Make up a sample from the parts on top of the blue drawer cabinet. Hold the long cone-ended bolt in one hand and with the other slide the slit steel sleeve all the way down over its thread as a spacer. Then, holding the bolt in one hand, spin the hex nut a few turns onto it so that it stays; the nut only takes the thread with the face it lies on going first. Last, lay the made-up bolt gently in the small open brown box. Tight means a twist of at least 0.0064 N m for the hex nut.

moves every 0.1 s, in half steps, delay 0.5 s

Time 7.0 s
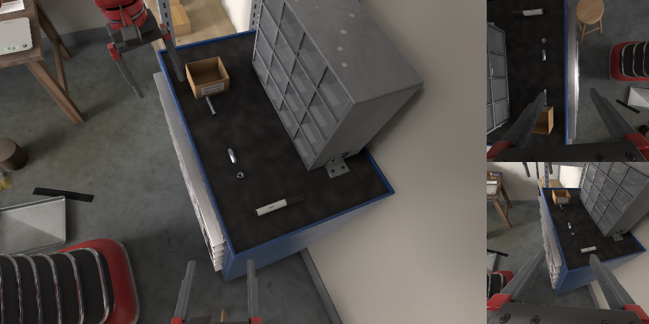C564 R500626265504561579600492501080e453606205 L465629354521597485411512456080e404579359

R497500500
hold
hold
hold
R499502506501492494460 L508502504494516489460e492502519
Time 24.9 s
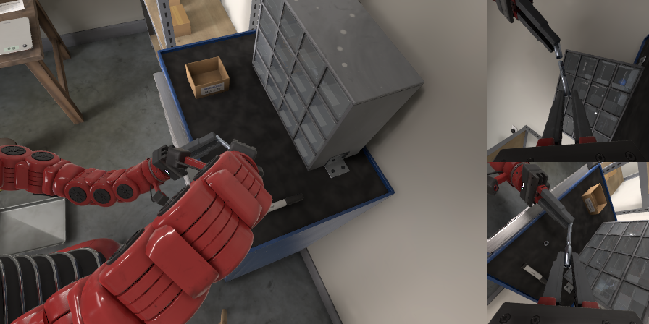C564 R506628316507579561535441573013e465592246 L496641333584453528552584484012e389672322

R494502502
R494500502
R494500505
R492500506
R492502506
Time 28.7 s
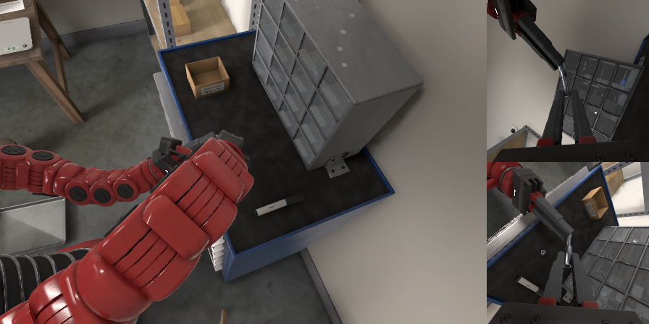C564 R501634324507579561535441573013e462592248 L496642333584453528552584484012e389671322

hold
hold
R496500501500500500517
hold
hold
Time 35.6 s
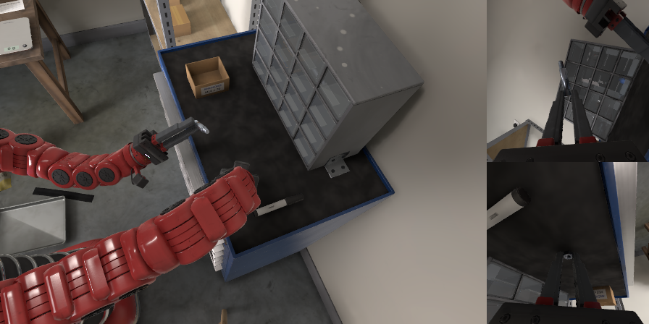C564 R509670327508582557402497518016e462623262 L483643343584453526552584483012e376671334

R451418506556480507500 L498506507496518498500
R449418507557478504500 L497506505497518500500
R446420509555476505500 L495508509497516500500e498496517
R446426512554476503500 L495506507497516500500e498498514
R452442517544480501500 L497504505496514498500e502502509
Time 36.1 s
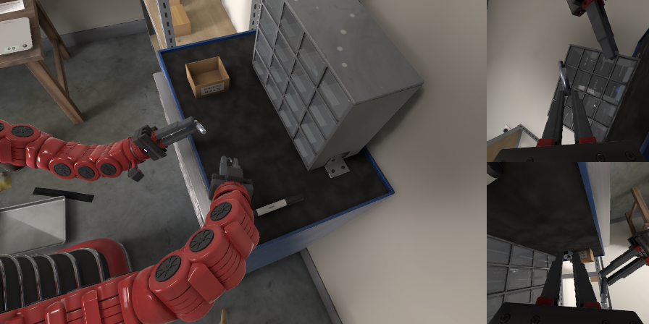C564 R502655327497557582401485507016e462629250 L483645344587453518550583476012e375669339

R464464518531486501500 L497504502497510500500
R477482516517492499500
R488490507507496499500 L498498501500502500500
L497496500
hold
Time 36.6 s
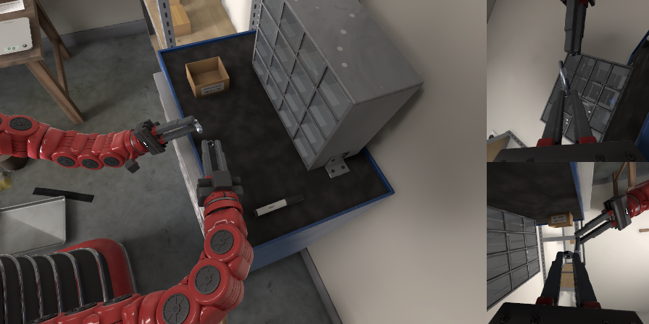C564 R490637330479518596403484482016e461636241 L482647346588453506546582467012e374666344

hold
hold
hold
hold
R496498501
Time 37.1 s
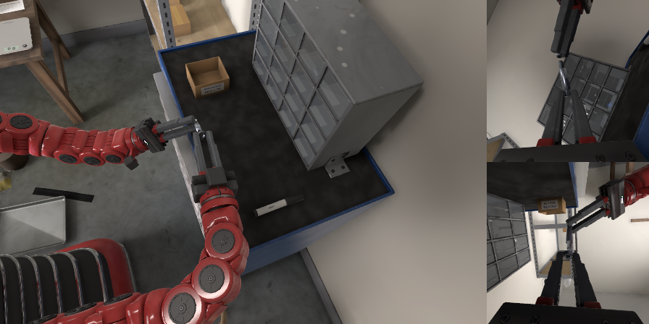C564 R488635331476510596404486477016e461637242 L482648346588453504545582465012e373666345

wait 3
R496498498
R494498502498502497500
R491498505495504494500
R491496507495504494500
R492498506
R495502507
R497502505
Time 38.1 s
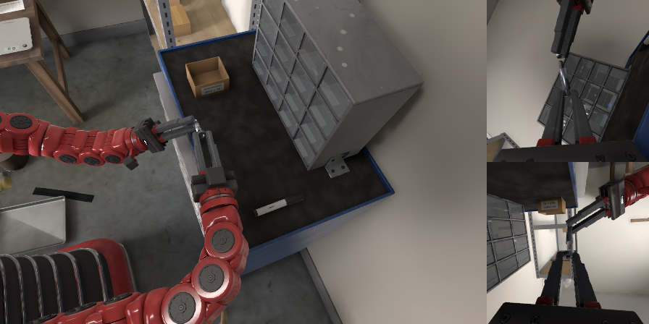C564 R487636332476511596404485477016e460637242 L482648346588453504545582465012e373666345

R498502504
R495502504
R495502504
R495502504
R495502504
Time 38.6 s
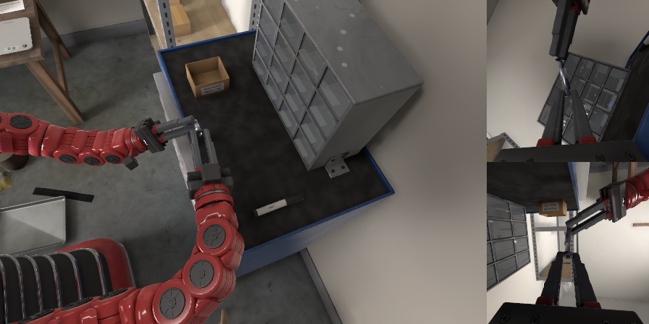C564 R486636333478514597403488480016e459639244 L482648346588453504545582465012e373666345

R495504507
R498496497 L499496498
R498496497
hold
hold
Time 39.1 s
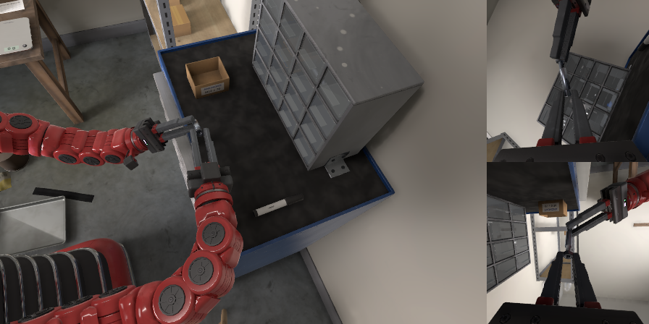C564 R486637334478514597403488480016e458639245 L482648347588453504545582465012e373666345

hold
hold
R497498500492518522500
R497498500485536542500
R496498501480550559500
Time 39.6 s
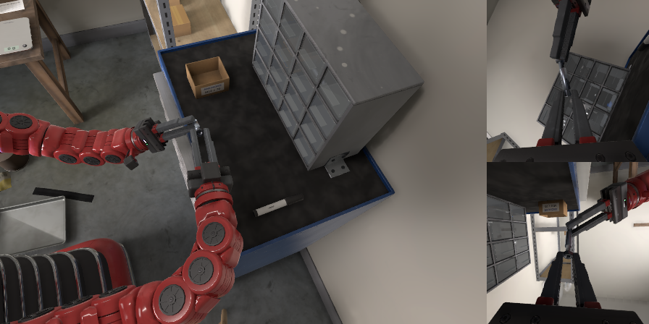C564 R486637334478514597403488480016e458639245 L482648347588453504545582465012e373666345

R497496502482552565500
R500498503482552568500
R501498502482552568500 L499498498
R501498502482552565500
R500498500482554565500
R500498500482554565500
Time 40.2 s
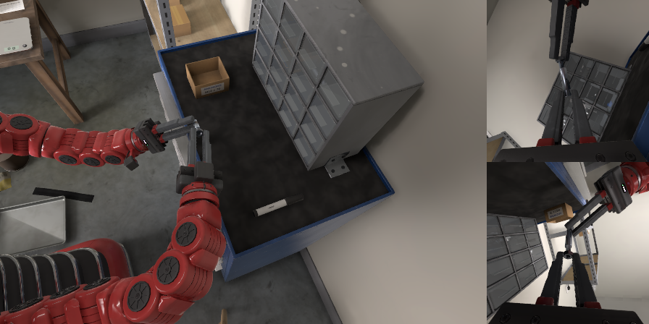C564 R486637334499521598409460507016e446646250 L482648347588453505546582465012e373666345

R500496500481552560500
R500498500488538543500
hold
hold
hold
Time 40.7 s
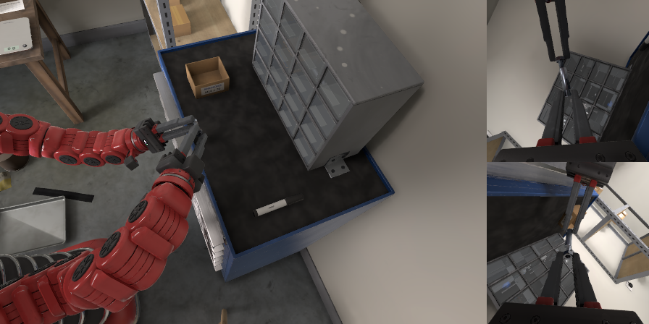C564 R486637334522540589449427545016e436642261 L482648347588452505546582465012e374666344

hold
R500496500500500500500
hold
R500494497
hold
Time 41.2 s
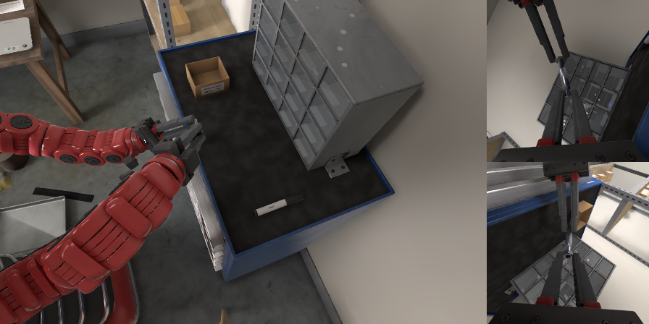C564 R486637334528550582471422556016e434638267 L482648347588453505546582465012e373666345

R501492494
R501492494
R501492494
R499498498500500500500 L499498498
hold
R497498500
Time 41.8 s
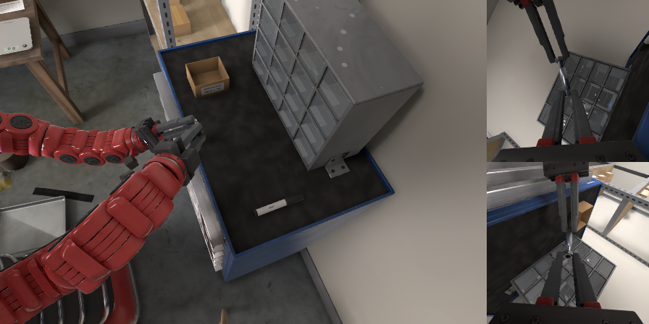C564 R486637334527550582471423557016e435637267 L482648347588453504546582465012e373666345

hold
hold
hold
R499496498502502499514
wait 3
R497500500500496503500
R497500500497486510500
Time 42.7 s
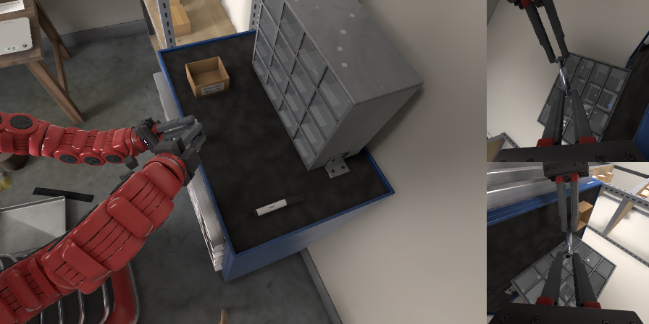C564 R486637334527550582472423557016e435637267 L482648347588453504546582465012e374666345

R497500502494472518500
R497498500490464523500
R494500499488458527500
R492498496490460526500
R492500493490464523500
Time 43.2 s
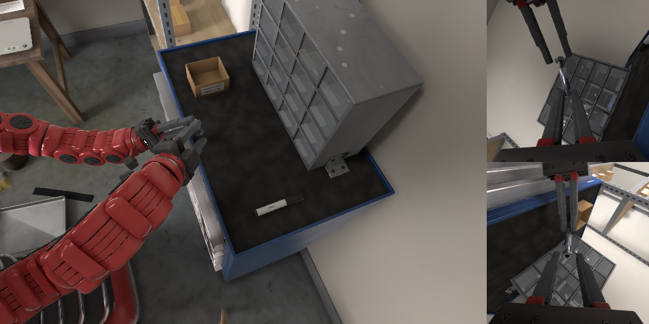C564 R486637334526550582472422556030e436636266 L482648347588453504545582465012e374666345

R491500492492466516497
R493500491501454482500
R498496491513438439500 L497496500
R496494495524424407500
R497496500527418395500
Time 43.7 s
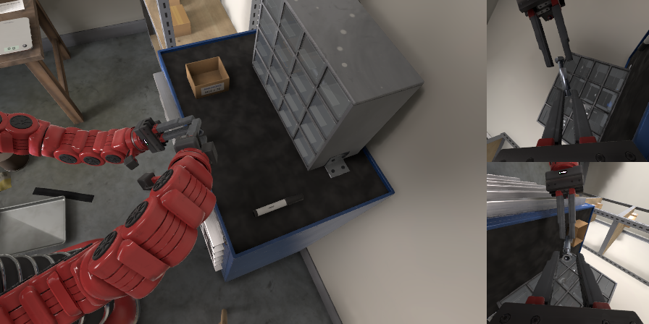C564 R486638336494558581470421554030e455621257 L482648347588453504545582465012e373666345

R497498502529418391500
R500498500527418389500
R499498498527416389500 L498496497
R499498498527416389500 L498496497
R496498498529416391500
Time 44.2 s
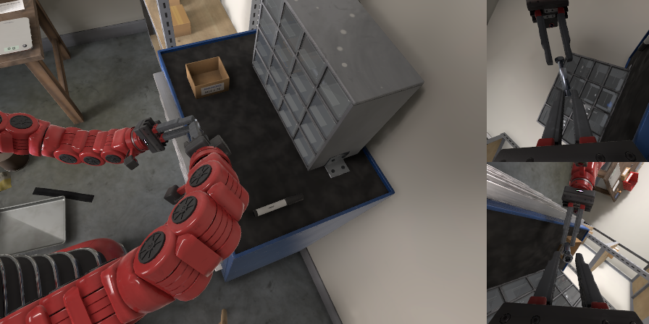C564 R485638334480559578428437530027e462615253 L482648347588453504545582465012e373666345

R496498498529416391500
R497498500529416391500
R499498498529416391500
R497496500529416391500
R499498498527420395487
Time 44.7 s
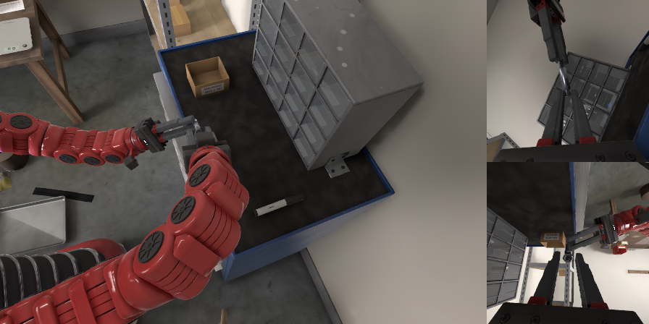C564 R485638335480560578404505472027e463617254 L482647346588453504545582465012e373666345

R499498498519442424500
R497496500511470459500
hold
hold
R499498498500500500494
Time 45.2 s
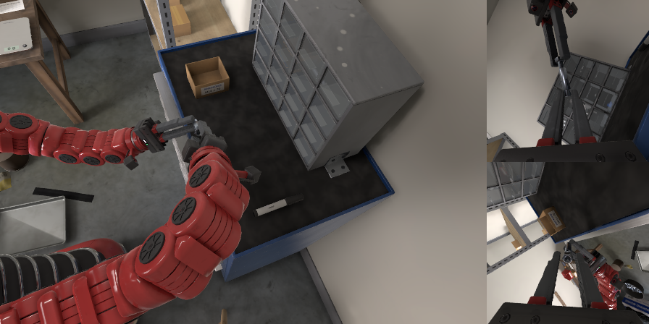C564 R485638335480559578481575437027e463618255 L482648347588453504545582465012e373666345

hold
hold
hold
hold
R499496498
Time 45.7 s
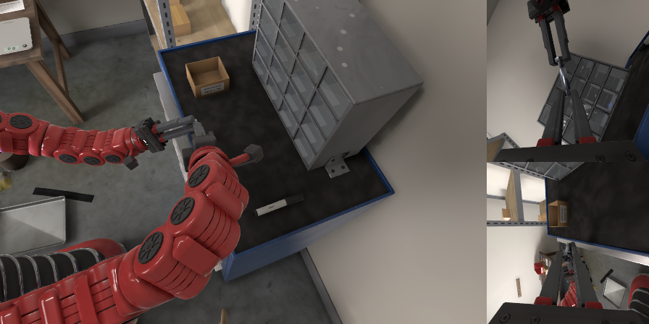C564 R485638335480560578513580442018e463618255 L482647346588453504545582465012e373666345

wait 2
R499498498491530537500
R498498497481560576500
R498496497473582608500
R499496498471586615500
R499496498471588615500
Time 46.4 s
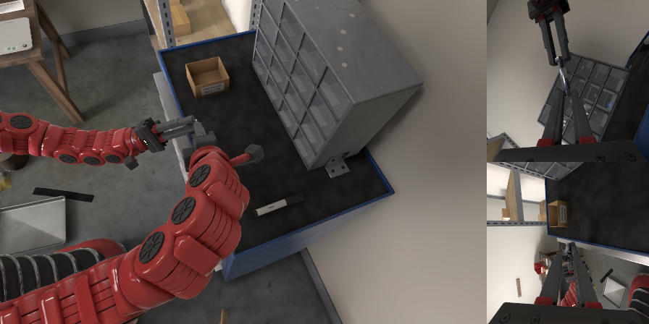C564 R485638335480560578513580442018e463618255 L482647346588453504545582465012e373666345

R500498497471588615500
R498498497471590615500
R498498497469588616500
R498498497469588616500
R498496497469588616500
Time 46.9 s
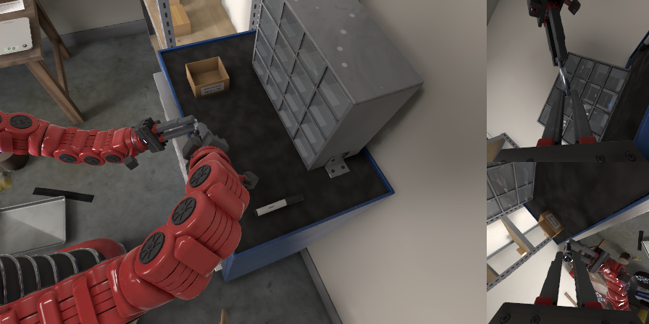C564 R485638335480559578431548445018e463617255 L482647346588453504545582465012e374666345

R499498498471588615500
R499496498471588615500
R499496498471590615500
R499496498471590615500
R498496497472590616500
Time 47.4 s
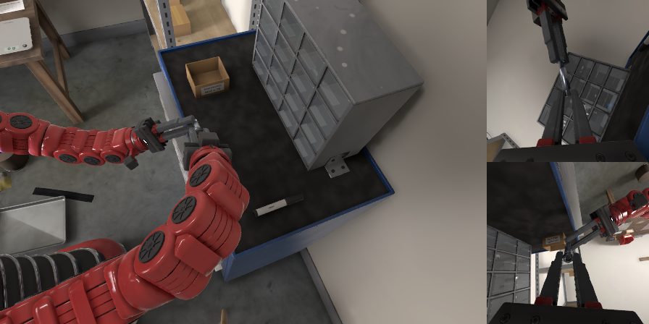C564 R485638335480560578404471497018e463617254 L482647346588453504545582466012e373666345

R498496497472588616500
R498496497472588616500
R496494498471588615500e508458478
R497496500471588615500
R496496498471590615500
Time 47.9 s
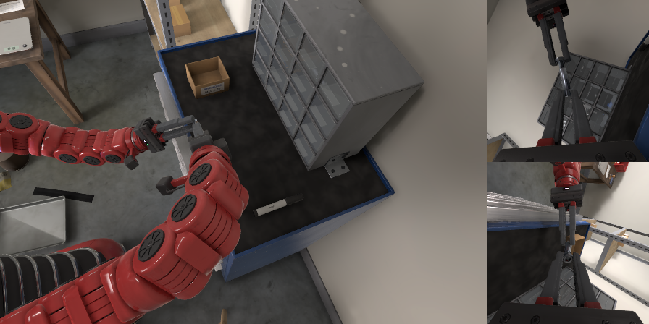C564 R485638335480560578488420559017e462614253 L482647346588453504545582466012e373666345

R498496497471590615500
R498496497473584608510
R498496497481560576507
R499496498491532540500
hold
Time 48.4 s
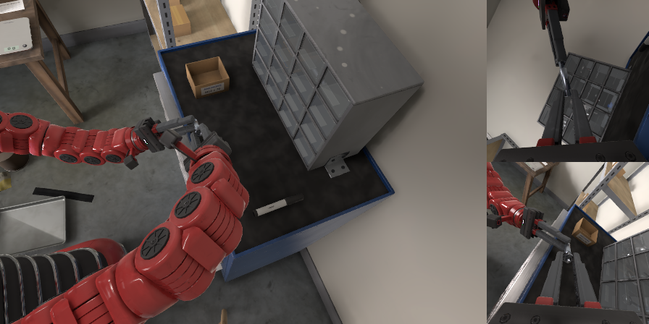C564 R485638335480560577582467547017e463605248 L482647347588452504546582466012e374666345

R498496497502496496500
R496496498510470461500
R497496500519444424500e501538507
R497498500525424399500
R500500500529416391500
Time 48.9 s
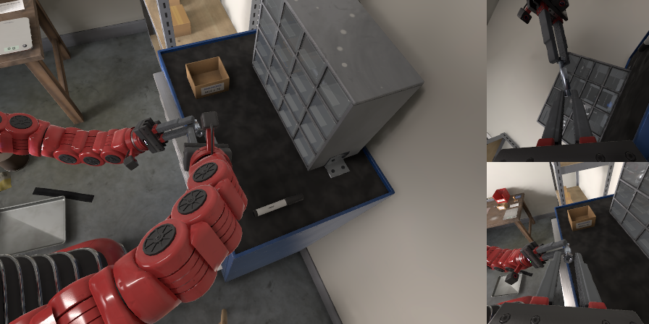C564 R485638335480559578598520510024e464598246 L482647346588453504545582465012e373666345

R499500498529414391500
R497500500530414390500
R496502501529414388500
R494502499529414388500
R496500501529414388500
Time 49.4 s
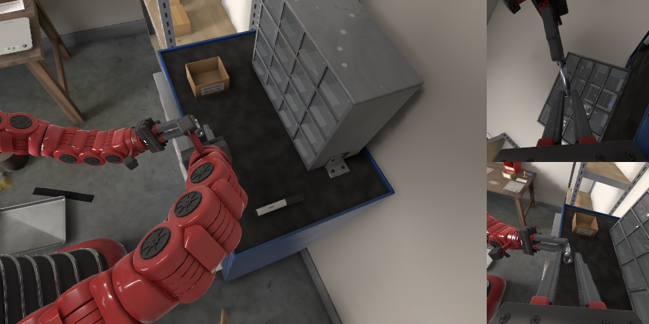C564 R485638335480560578583468546024e463605248 L482647346588453504545582465012e373666345

R497498500527414389500
R496500501527414389500
R497498500527414389500
R497498500529414388500
R497496500529414388500
